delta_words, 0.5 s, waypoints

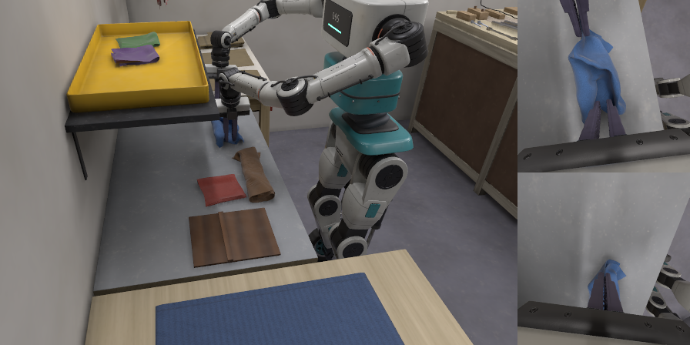R -147 691 1466, -5 98 -19, 98 9 20, 3. L -96 737 1315, -5 97 24, 98 0 21, 15. Base. Camera 756, 1 56 83, 100 -1 0

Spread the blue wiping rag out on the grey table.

R open 3 L right 0 open 13 B500500500
